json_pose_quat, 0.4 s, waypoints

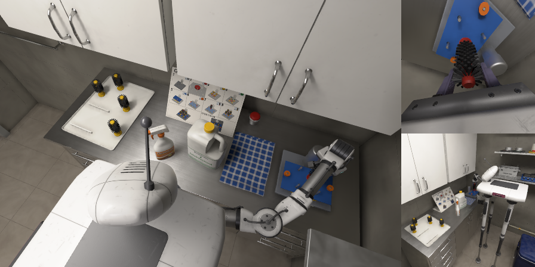R 647 -563 213, 21 -20 -96, 70 71 0, 55. Base. Camera 70 -173 1124, 50 17 -85, 35 -93 3
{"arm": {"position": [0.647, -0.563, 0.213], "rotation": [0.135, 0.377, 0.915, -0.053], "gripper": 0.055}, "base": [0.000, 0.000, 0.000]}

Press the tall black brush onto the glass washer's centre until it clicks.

{"arm": {"position": [0.648, -0.563, 0.202], "rotation": [0.133, 0.373, 0.917, -0.056], "gripper": 0.044}}
